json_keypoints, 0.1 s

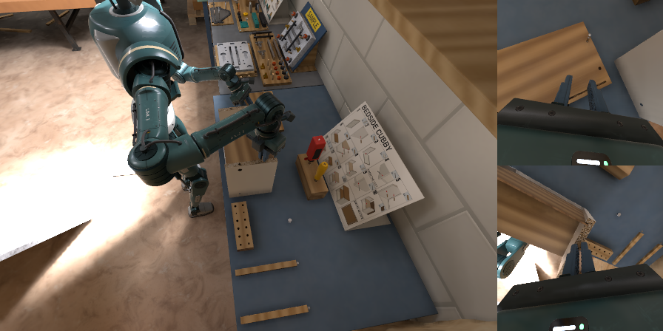R 308 -484 1094, -1 0 -100, 48 -88 0, 6. L 413 -93 904, 40 -41 -82, -73 -69 -1, 30. Base. Camera 110 -866 1712, 19 50 -85, 94 -34 1
{"right": {"points": [308.3, -483.6, 1214.1, 301.3, -472.6, 1094.1, 313.9, -495.6, 1094.1]}, "left": {"points": [365.2, -43.8, 1002.5, 394.8, -110.1, 903.7, 431.0, -75.9, 904.2]}, "base": [0.0, 0.0, 0.000]}

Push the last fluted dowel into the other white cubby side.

{"right": {"points": [307.5, -483.0, 1212.1, 302.0, -474.6, 1092.1, 311.7, -492.3, 1092.1]}}
